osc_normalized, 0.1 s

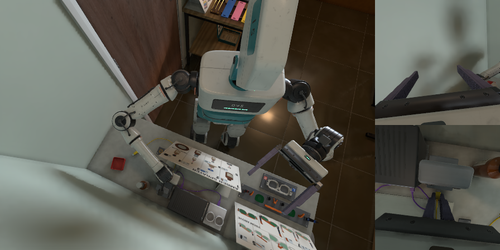R 439 -288 39, 0 0 -100, -31 -95 0, 14. L 466 78 554, 69 -72 -7, -73 -68 -12, 128. Base. Camera 478 -151 1151, -32 -6 -95, -10 99 -3

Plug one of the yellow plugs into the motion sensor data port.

[0.021, -0.008, -0.002, 0.000, 0.000, 0.000, 1.00, 0.000, 0.000, 0.000, 0.000, 0.000, 0.000, -1.00, 0.000, 0.000, 0.000]
